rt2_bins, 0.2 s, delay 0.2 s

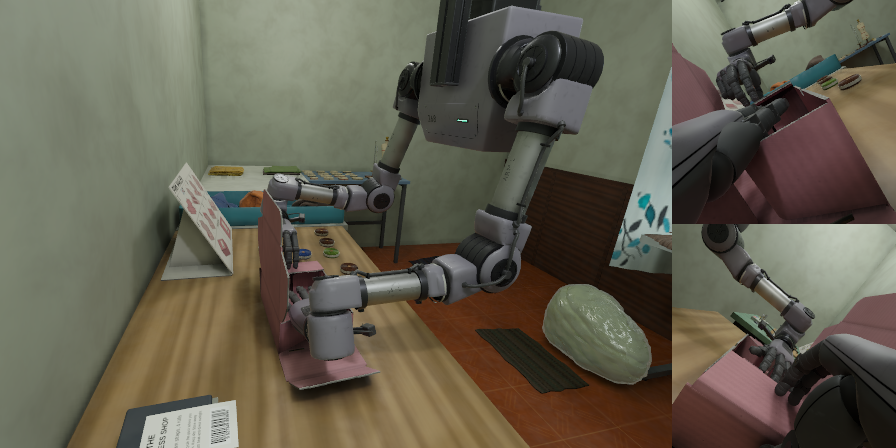R 416 -119 863, -1 51 -86, -2 86 51, 47, tips 15 16 124, 23 78 126, 5 78 125, -11 40 66, -27 38 59. L 389 71 783, -10 -47 -88, -11 88 -46, 31, tips 58 -103 74, 30 -143 97, 5 -153 102, -20 -145 97, -44 -122 85. Base. Camera 564 726 1256, -29 -91 -31, -96 29 6

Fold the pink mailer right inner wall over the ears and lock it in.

0 128 128 128 128 128 128 134 128 128 128 128 128 128 128 128 128 128 128 128 128 128 128 128 128 128 128 128 128 176 131 129 128 128 128 128 128 128 128 128 128 128 128 128 128 128 128 128
